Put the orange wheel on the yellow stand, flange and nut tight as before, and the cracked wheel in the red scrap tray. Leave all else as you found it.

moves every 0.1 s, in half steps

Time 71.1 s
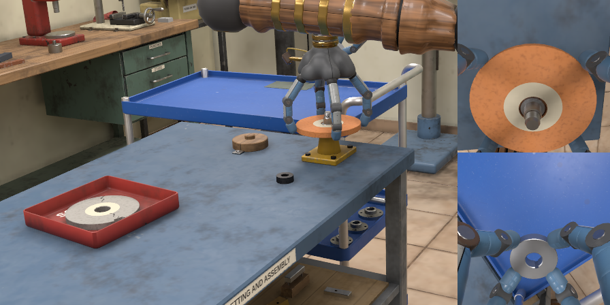C518 R559594757474592529585536461052t500464678i536500678m500536678r464500678e679533713 L544623676500600500492500600146t500582679i583500679m500417679r417500680e494539585

L501468498t500502500i501500500m500499500r499500500
R500496492 L499440496t500502500i502500500m500498500r498500500
R495502458499498496500 L486426485t500509500i508500500m500492500r491500500
R487510423496494493500 L467428471501500502500t500511500i511500500m500489500r488500500
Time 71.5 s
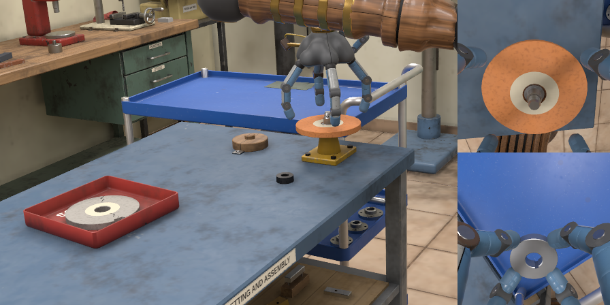C518 R559594754475593529585535461052t500464678i536500678m500536678r464500678e679533713 L543613675500600500492500600153t500586679i586500679m500414679r415500680e493533583

R482514401495490489500 L442450453501500504500m500492500r491500500
R480514394493488488500e457498493 L420472441502500506500r496500499
R479516392490488486500e450496491 L414484436504500507500r499500499
R480516396488488485500e447502489 L414484436504500507500
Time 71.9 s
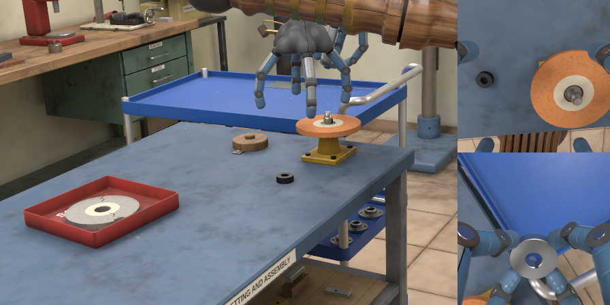C518 R554598731481596522591525467052t500464678i536500678m500536678r464500678e672532711 L527605663496600503492497600169t500594679i595500679m500406679r406500679e488527566

R482516395488486485500e443508488 L416484435502500508500
R482516395488486485500e443508486 L419484437503498510500
R482516395488486487500e444510486 L417482437503498512500
R483516397486486487500e442516485 L416482435503500512500
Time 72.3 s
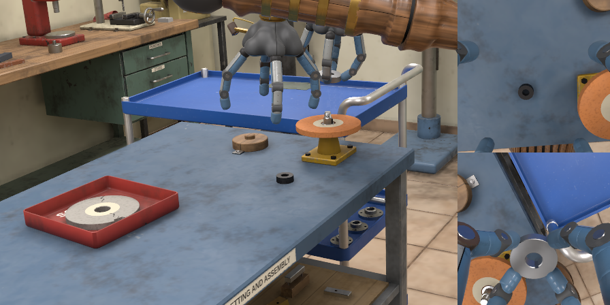C518 R550603708490599512596513475052t500464678i536500678m500536678r464500678e661533709 L508602650489599506492493599169t500594679i595500679m500406679r406500679e484524546

R483516397486486487500e440522483 L418484435505500511500
R483516397489488489500e441518481 L419484437505500511500
R484516401489490490500e445514480 L419482439503500512500
R488516408492492492500e449518481 L419482437503500512500
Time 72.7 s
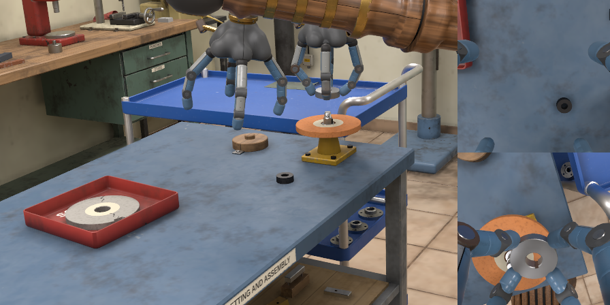C518 R546607686498600503599502483052t500464678i536500678m500536678r464500678e649535705 L488599636482598510493489599169t500594679i595500679m500406679r406500679e484522527

R492520432495494497500e461520486 L419482437505500511500
R495524458e477518492 L419484437505500509500
R499514482498500501500 L419484439503498510500
R503502495 L419482439503498512500
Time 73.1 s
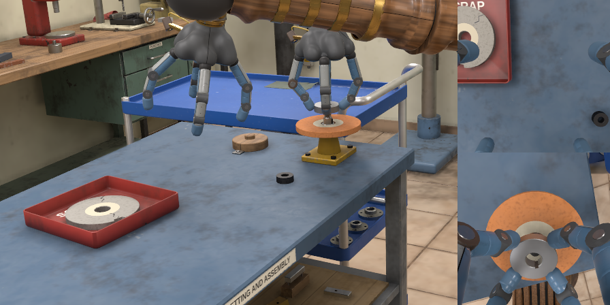C518 R544612675500600501599500486052t500464678i536500678m500536678r464500678e644538703 L469595623475596513494485599169t500594679i595500679m500406679r406500679e487522510

L419482437505500511500
L419482437505500509500
L424484440502500508500
L435484449502500506500
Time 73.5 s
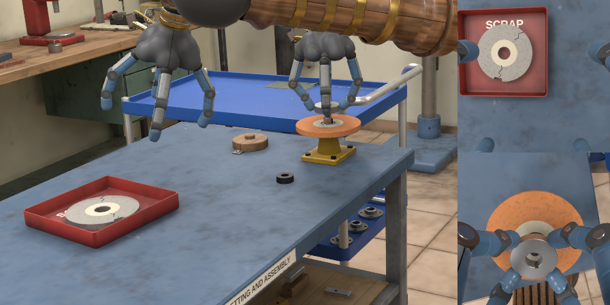C518 R544612675500600500599500486052t500464678i536500678m500536678r464500678e645538704 L451592610469594516495482598169t500594679i595500679m500406679r406500679e491523496

L463490471
L491494490
hold
L504498501
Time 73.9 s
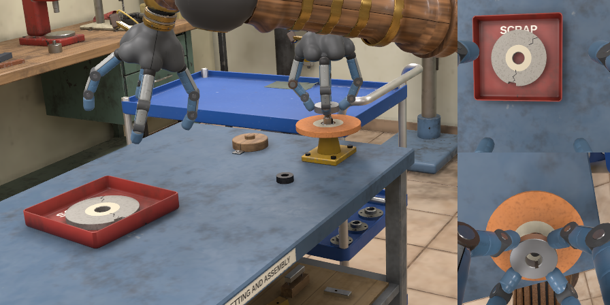C518 R544612675500600500599500486052t500464678i536500678m500536678r464500678e645539704 L446591606468593516495482598169t500594679i595500679m500406679r406500679e492523493

hold
hold
R504498499
R504502499
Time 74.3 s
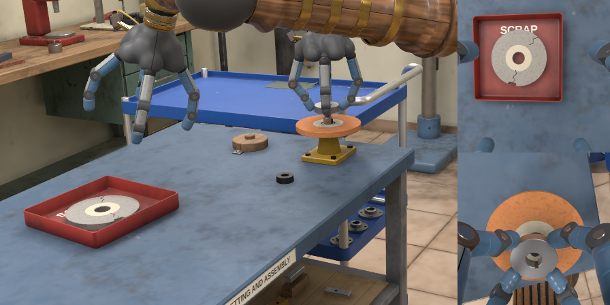C518 R544612675500600500599500486052t500464678i536500678m500536678r464500678e645539704 L446591606468593516495482598169t500594679i595500679m500406679r406500679e492523493

R504510499
R504516499
R504520499
R502520499
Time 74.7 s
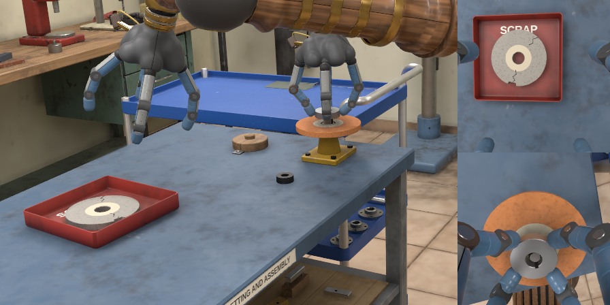C518 R544616675500600500599500486052t500464678i536500678m500536678r464500678e645541704 L446591606468593516495482598169t500594679i595500679m500406679r406500679e492523493

R502518501
R501518498
R501510498
hold
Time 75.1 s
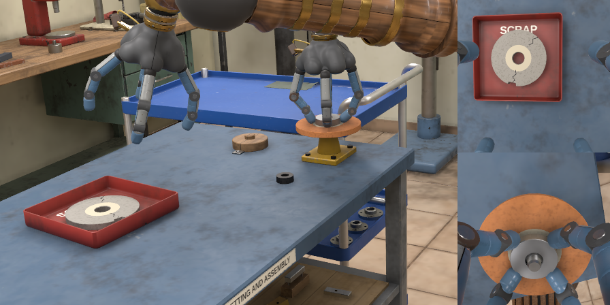C518 R544620675500600500599500486052t500464678i536500678m500536678r465500678e644543704 L446591606468593516495482598169t500594679i595500679m500406679r406500679e492523493

hold
Rt500505498i492501497m499490496r508500497
R502494499t500501500i499500500m500499500r501500500e495494497
R501468498t500499500i501500500m500501500r499500500e497480497
R498444492t500498500i501500500m500501500r499500500e490470492
